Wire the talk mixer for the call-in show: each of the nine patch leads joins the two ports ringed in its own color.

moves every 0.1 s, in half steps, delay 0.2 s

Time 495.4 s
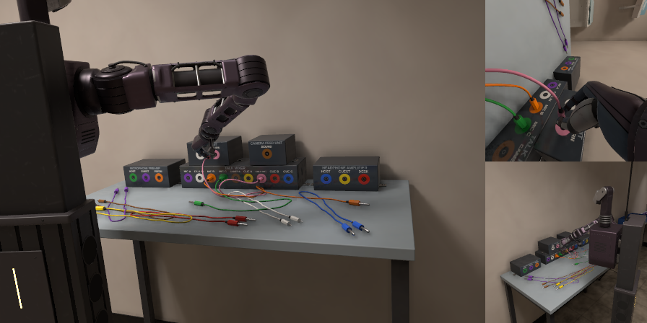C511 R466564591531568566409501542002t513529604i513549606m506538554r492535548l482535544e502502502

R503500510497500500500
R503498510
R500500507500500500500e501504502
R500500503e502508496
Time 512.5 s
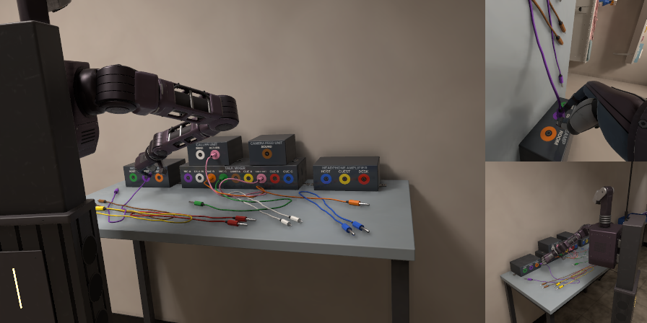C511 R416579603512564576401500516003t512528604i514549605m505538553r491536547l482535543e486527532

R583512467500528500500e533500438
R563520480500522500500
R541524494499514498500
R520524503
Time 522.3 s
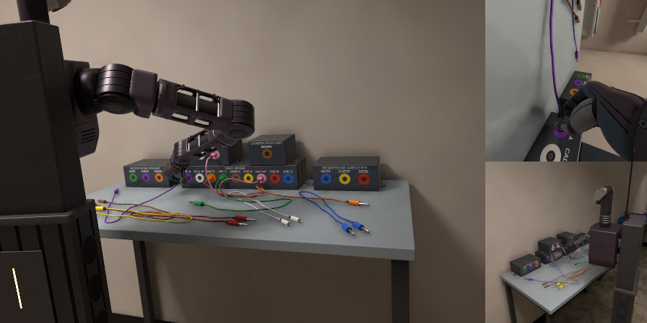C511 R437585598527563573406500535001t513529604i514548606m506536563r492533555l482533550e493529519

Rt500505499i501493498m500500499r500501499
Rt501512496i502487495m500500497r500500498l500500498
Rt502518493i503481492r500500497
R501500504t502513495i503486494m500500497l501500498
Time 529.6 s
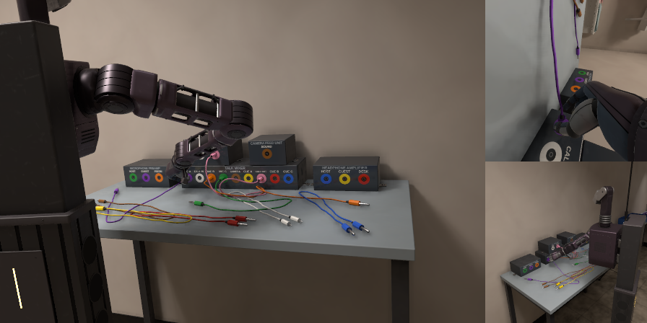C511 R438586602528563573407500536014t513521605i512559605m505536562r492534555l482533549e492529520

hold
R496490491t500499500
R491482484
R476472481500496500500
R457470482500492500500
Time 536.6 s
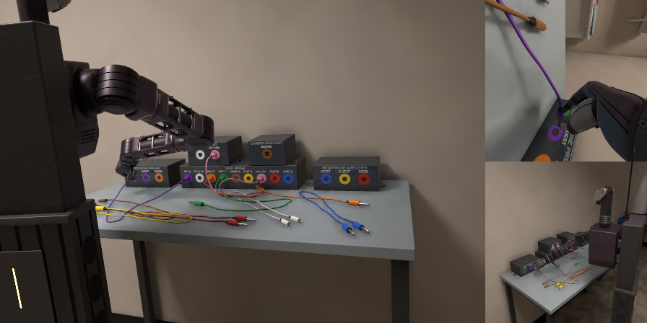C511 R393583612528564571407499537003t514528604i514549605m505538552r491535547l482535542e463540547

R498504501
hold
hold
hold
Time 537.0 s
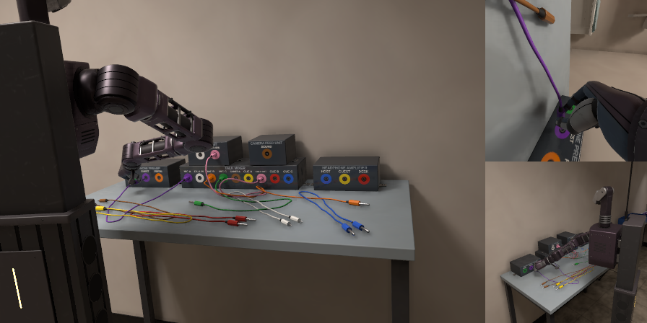C511 R394586613529564571407499538003t514528604i514549605m505538552r491535547l482535542e462541547

hold
R500498503500498500500
R501498504500496500500
R502498509502494499500
R503498510502494499500
R503498510
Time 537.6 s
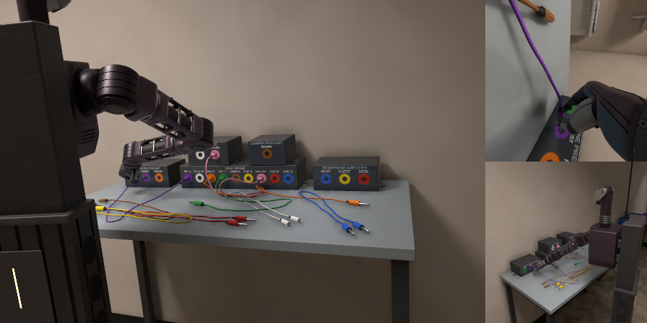C511 R394585614527564572407499536003t514528604i514549605m505538552r491535547l482535542e463540547

R504498512
R504498515
R505498516
R504500515
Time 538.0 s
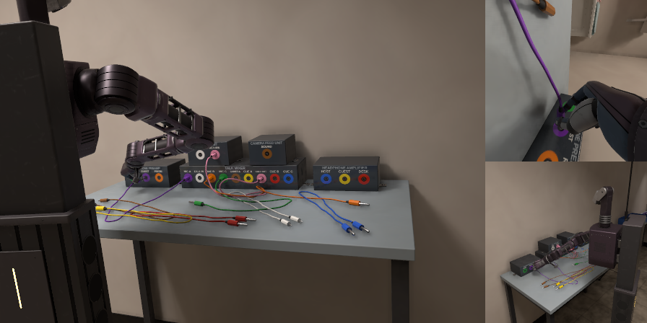C511 R395585617526563573406499534003t514528604i514549605m505538552r491535547l482535542e463539547

R504500512
Ri504478490r500501500
R503500508
hold
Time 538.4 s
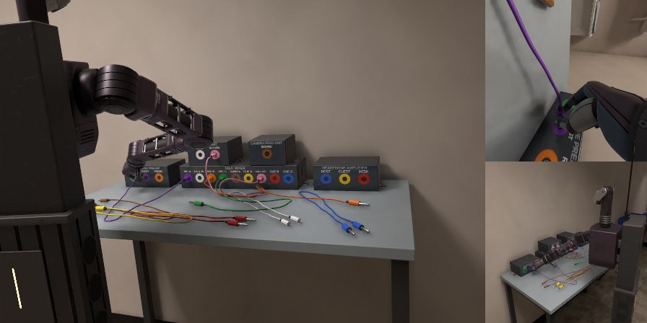C511 R396585619526563573406499534003t515528604i513549605m506538552r491535547l482535542e463538548

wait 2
R500500500t500512496i502488496
Rt500499500i500499500
Rt500498500i500502500
R499500498t500496500i499504500
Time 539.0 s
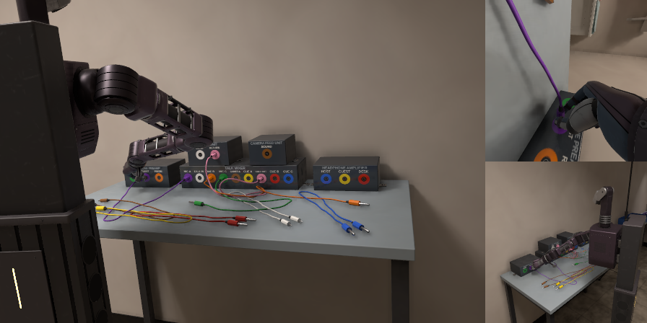C511 R396585619526563573406499534004t515527605i513550606m506538552r491536547l482535542e462538548

R496500491499500498500t499496500i499506500m500500502r500500501l500500501
R491500484m500497504r500497503l500498504
R492500479t498499500i500503500m500500505r500498505l500499503
R490500477502502499500m500498504r500499503l501498505
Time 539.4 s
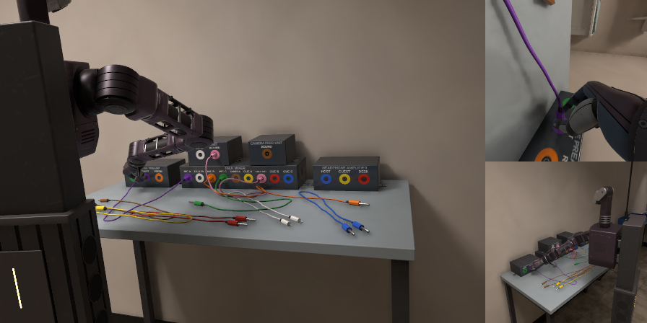C511 R396585618526564573406500534011t515522605i512555606m506537554r491535548l482535544e463538548

R493500480m500500506r500500502l500500503
R494500489r500500502
Rm500501503l500500501
Rr500500502l501499502
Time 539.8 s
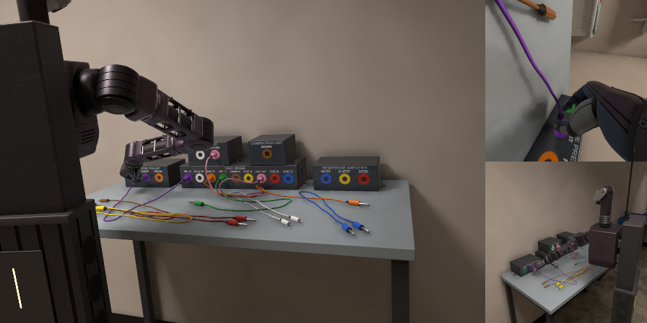C511 R395585615527563573406500535011t513522605i513557606m506536561r491534553l481534548e463540547

Rt499505500i500494500m500501501r500500503
hold
Rt500505500i501494500
Rt501505500i501495500
Rt500501499i500497499
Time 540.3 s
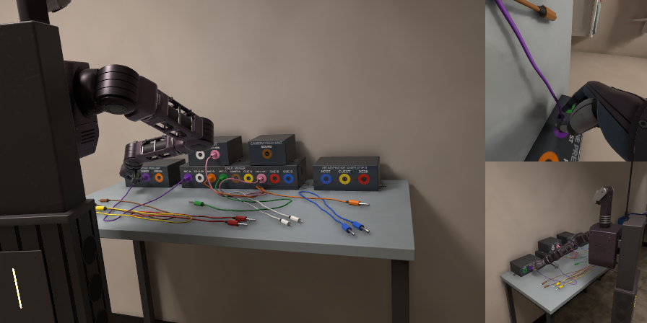C511 R395585615527563573406500535005t512526605i513552606m506537562r492534555l482533550e463540547

Rt501506498i501492498m500500499r500500499l500500499
Rt500508498i501491497m500500497r500500498l500500498
Rt500508498i501492497r500500497
R498498501t501508498i502492497m500500497l501500498
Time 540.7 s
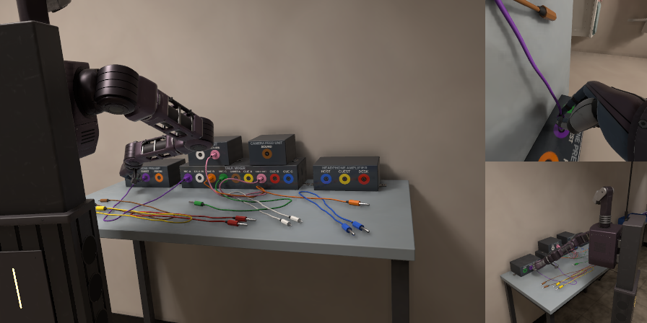C511 R395585615527563573406500535000t513530604i514546605m506537562r492534555l482533550e463540547

R501500504t501509497i502491497m500500497r500500498l501501498
R504500509t501511496i502490496r500500498
R508500517t500512496i501489495m500500497l500500498
R510500523t500513495i501487494r500501498l500500498
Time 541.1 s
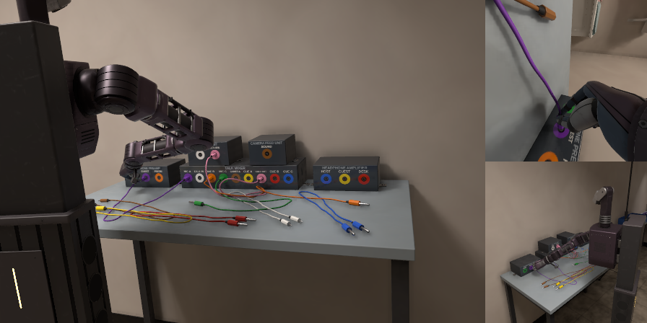C511 R395585615527563573406500535000t514532604i515545605m506537558r492534552l482533547e463540547

R512500526
R516500531t501515494i503485494m500500498r500501498
R519502536
R514504529t501517493i503483492r500501498l500501499
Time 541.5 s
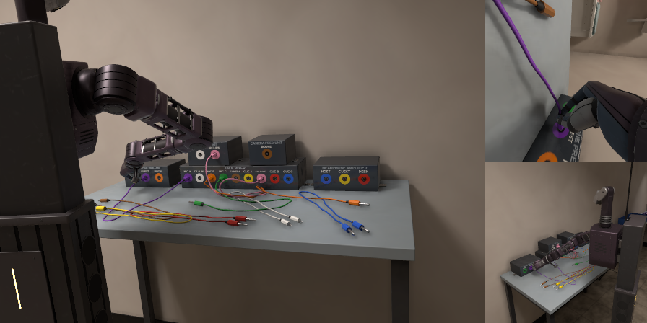C511 R395585617527563573406500534000t514532604i514545605m506537555r492534550l482533545e463539548

R519504528
R518506531t500514495i502487494
R519508528500504497500t498504498i500497498m500500503r500499502l501499502
R516508525t497493500i498509500m500499506r500499504l500499503
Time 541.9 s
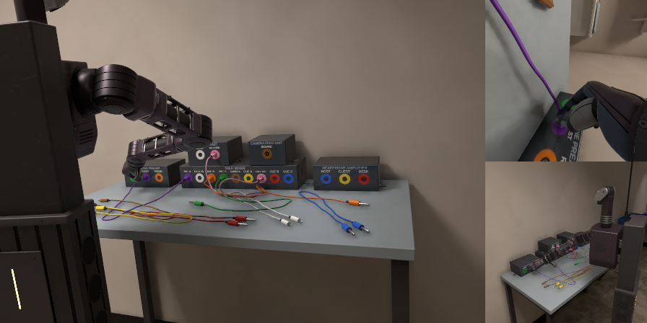C511 R396585618525564573406499534000t516532604i516544605m506537554r492535548l482534544e462538548

R513506520t498489501i498513501m500499507r500498504l500500504
R508506511t496488501i497514501m499500505r500498503l500499504e501496502
R501506502t495488502i498511501r500499503
R490502487t498496500i499504500
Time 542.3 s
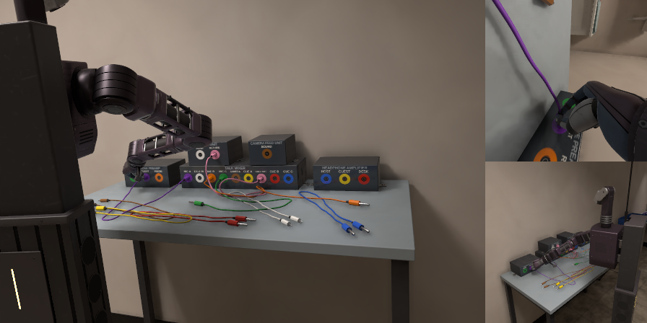C511 R397585620528563572406500535007t515526604i514554605m506536560r492534552l482533547e462538548

R490498483t500501500i500499500m500500501
R492498489r500501501
R496500495
hold
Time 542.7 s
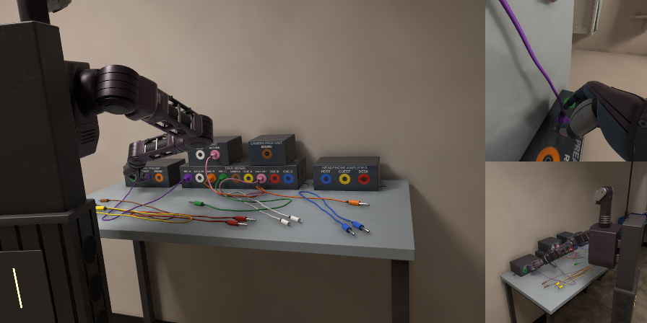C511 R396586618528563573406500535015t512520604i512559605m505536562r492533554l482532550e462538548

hold
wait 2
R496490491t500499500i500501500
R494480482500498500500
R499464468500494500500
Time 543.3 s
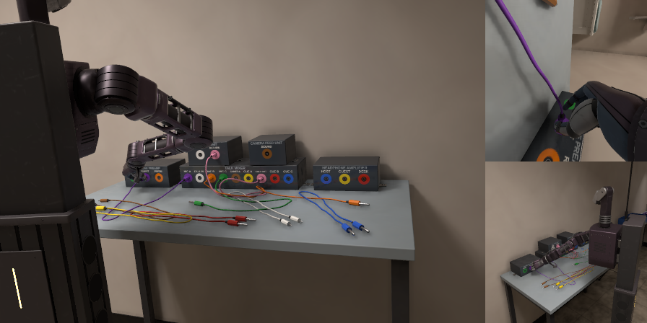C511 R396585618528563572406500535014t512521604i513558605m505536562r492534555l482532550e462538548

R508450457500488500500
R529442446500478500500i500499500
R552444439500470500500
R567458432500464500500
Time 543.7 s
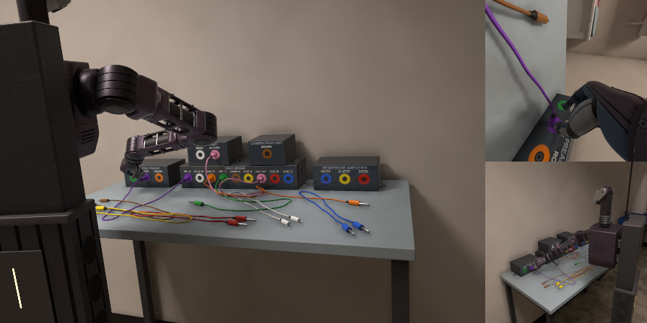C511 R397578611523563574404500529015t512520604i513559605m505536562r492534555l482532550e471532545

R576476425500460500500
R581490424500458500500
R582498423500458500500
R584500422500458500500
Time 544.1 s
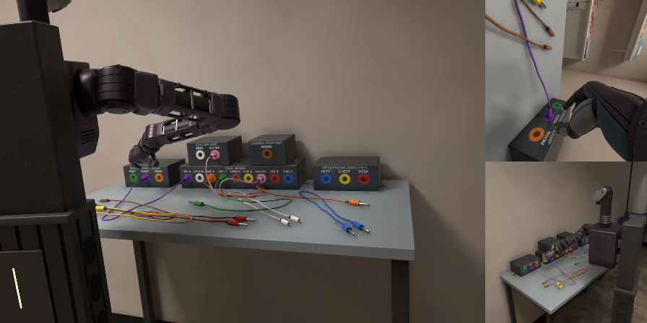C511 R410571597503563578400500504014t512520604i513559605m505536562r492534555l482532550e489520531

R582498426500462500500
R574498435500466500500e520416457
R564498445498470501500e516452455
R558502447497472500500e520484443
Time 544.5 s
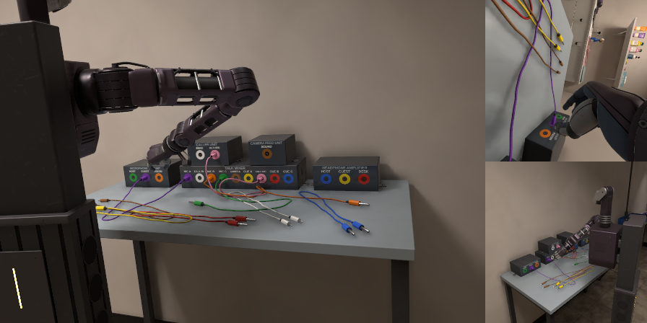C511 R428570580480562576403500474014t512520604i513559605m505536562r492534555l482532550e498502518

R566502441499468498500e524508422
R577504430498464497500e522522413
R583512425498460497500e517526420
R582520426498460497500e506526438
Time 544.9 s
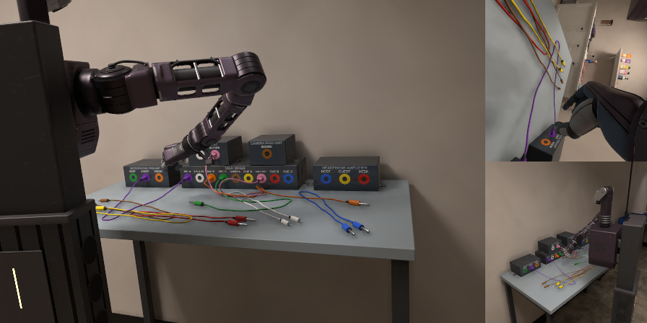C511 R439570570465562571410500456014t512520604i513559605m505536562r492534555l482532550e502502503

R572534436499460498500
R564548445499462498500
R548548461499470498500
R531536474499480498500
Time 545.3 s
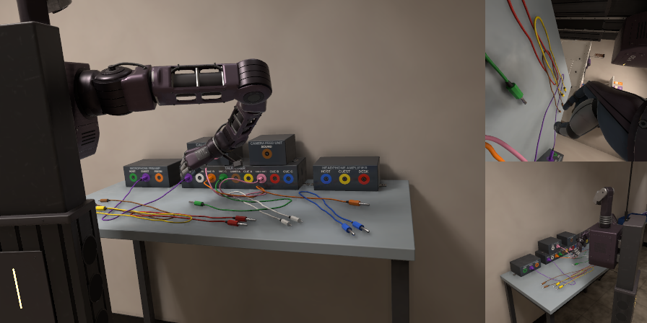C511 R454575555448562558425500433014t512520604i513559605m505536562r492534555l482532550e503506496

R515520486499490498500
hold
hold
hold
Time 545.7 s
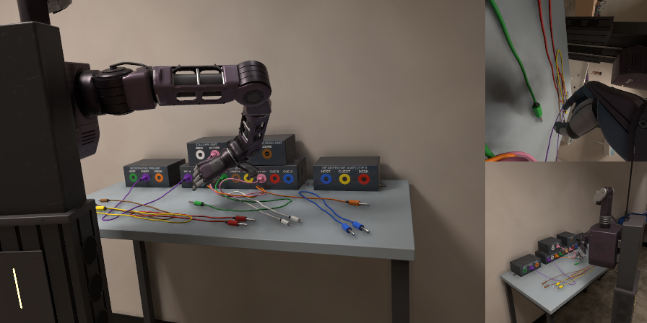C511 R460581550441563551434500425014t512520604i513559605m505536562r492534555l482532550e503506499

hold
hold
hold
R498500501
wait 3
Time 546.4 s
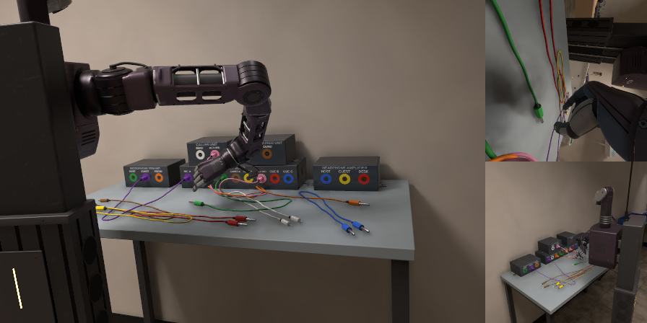C511 R460581550442563551434500425014t512520604i513559605m505536562r492534555l482532550e503506499

R497508502500498500500e496494521
R494520505e494498532
R492536509500496500500e491510544
R492546509500496500500e490526540
R495544506500496500500e490528527
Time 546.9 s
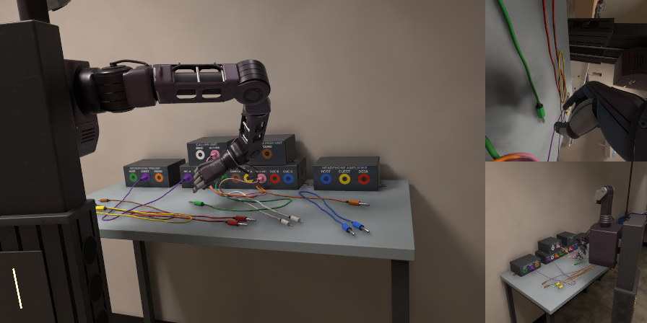C511 R459584551441563551435500424014t512520604i513559605m505536562r492534555l482532550e502506505

R497534502e494526515
R497522500e496518508
R497514500e498514501
hold
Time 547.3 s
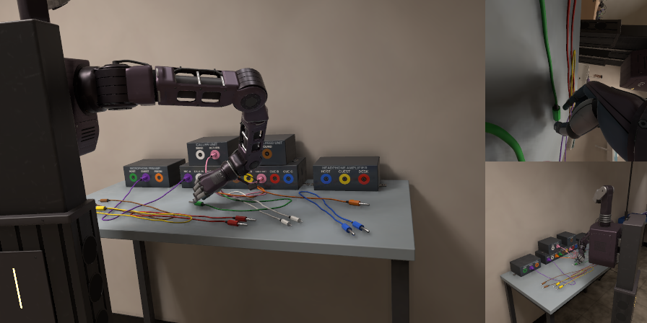C511 R458593552439563549437500422014t512520604i513559605m505536562r492534555l482532550e500512509

hold
hold
Rt500505500i500495500
Rt500503500
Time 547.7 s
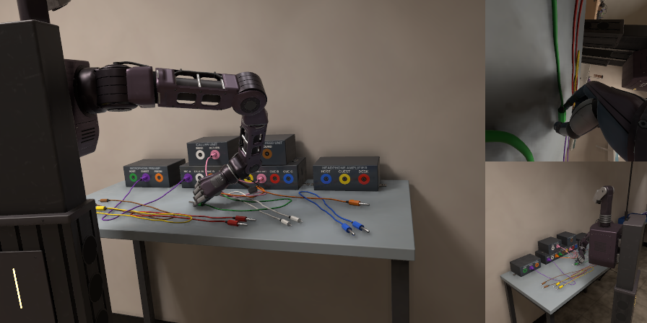C511 R458594552440563549437500423014t512520604i513559605m505536562r492534555l482532550e500512509

Rt501509498i501491498m500500499r500500499l500501499
Rt500504500i500495500m500501500r500500501l500500501
Rm500500501r500500501l500500501
Rt500501500i500498500m500500501
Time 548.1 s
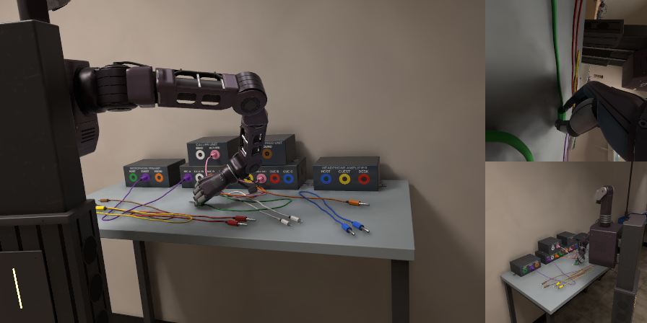C511 R458594552440563549437500423005t513527604i513552605m505537562r492534555l482533549e500512509

Rt501510497i502489496m500500498r500500498l501501498
Rt502519492i503482491m500500497
Rt502520492i503481491r500500497
R499496498t503521491i504480491m500500497l500500498
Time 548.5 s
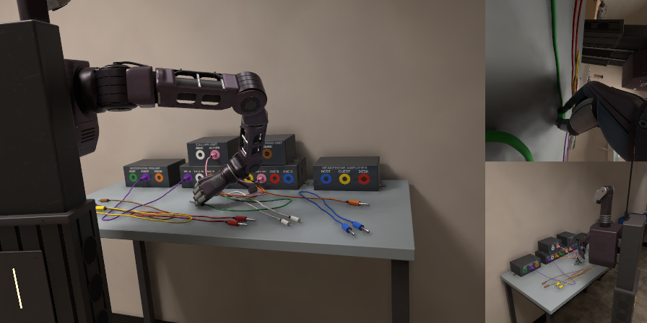C511 R458594552440563549437500423003t513528604i513550604m505537561r492534554l482533549e500512509

R499488498r500500498l500500498
R502478499m500500497r500500498l500500498e506496481
R498464501t507520492m500500497r500500498l500500498e508494467
R497462500t505513496i502486495r500500498e507494470
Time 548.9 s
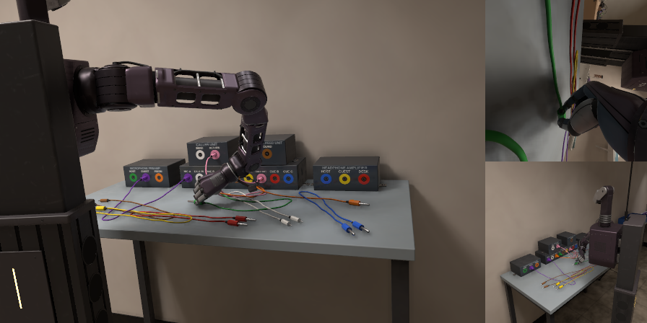C511 R458591552440563549437500423002t511529603i513550604m505537558r492534552l482533546e501512507

R497470500t504507498i501492497m500500498r500500498l500500498e505494476
R498482501m500500498r500500498
Rt501508498m500500498r500501498l500501498
Ri501492498m500501498
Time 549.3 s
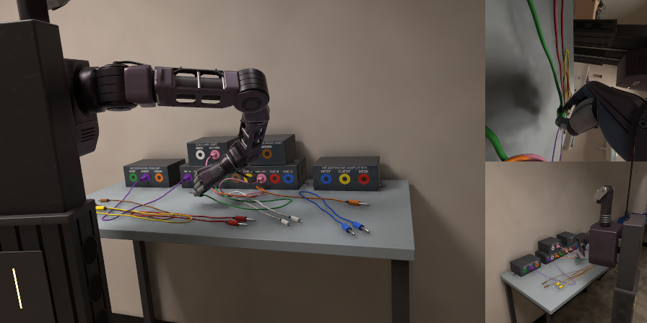C511 R458585552440563549437500423003t515527604i513550604m505537555r492533549l482533544e502511502

hold
hold
Rt499510497i501491497r499501499l500501500
R492496503500502500500
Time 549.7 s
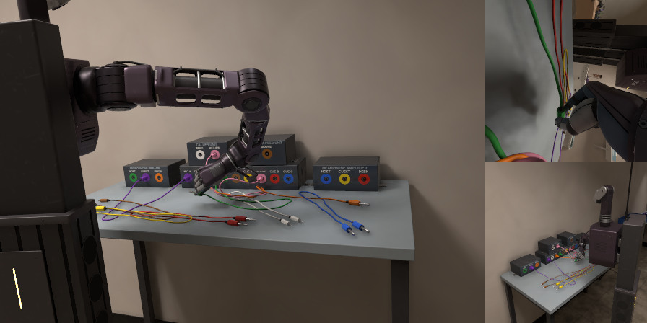C511 R458585552440563549437500423004t515527604i513550605m505538553r492534548l482534543e502511502

R481488512500508500500
R463478528500516500500
R441470544500526500500
R422474556500534500500
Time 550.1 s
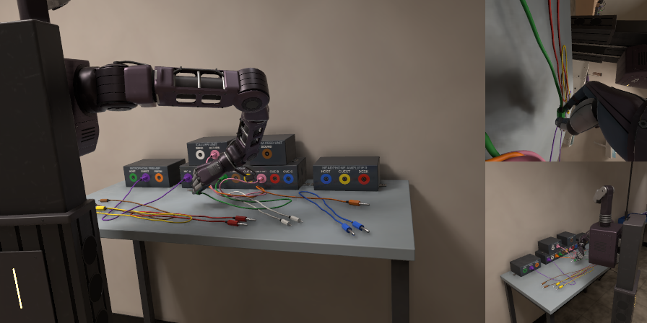C511 R455583555442563553433500426004t514528604i513550605m505538553r491535547l482535543e502510502

R412482563500538500500t500512496i502488496r500501500
R409490569500538500500t501515495i503486494
R406496571501538502500t501517494i503483493e484508559
R403498571501538502500t501519493i503482492
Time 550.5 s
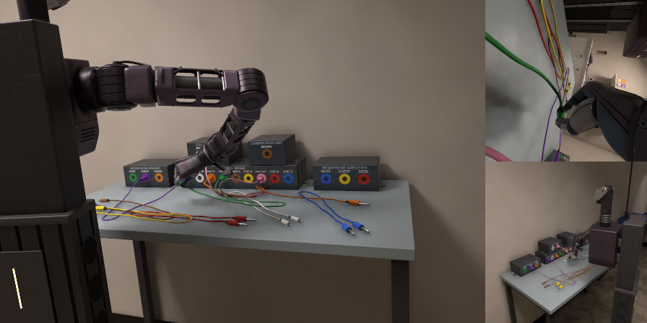C511 R439579568457563565416500445003t513528604i513550605m505538553r491536547l482535543e501511507

R404500572502538499500t502522491i503480491
R404498572502540499500t502523491i504479491
R403498571502540499500
R403500571501540502500t503522491i503479490
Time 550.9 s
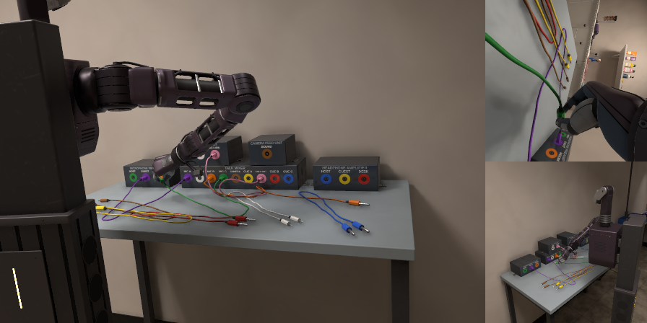C511 R420579583476563574405500470003t513528604i514549605m505538553r491536547l482535543e494513524

R401500572501538502500
R402500573500538500500
R402498573502538499500
R403502571502538499500
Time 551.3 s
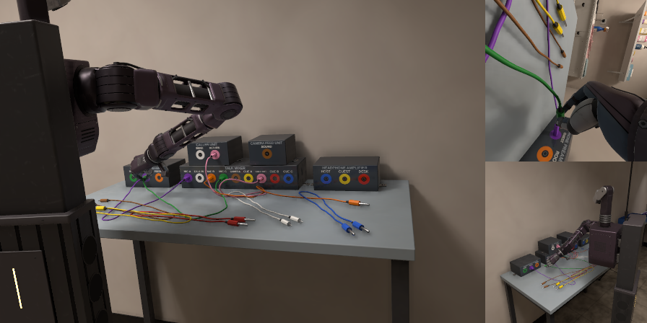C511 R402579599497563578400500496002t513528604i514549605m505538553r491536547l482535543e479518543

R404506569502538499500
R420514563502534499500
R441522552501526502500
R468526537501516502500e442524516
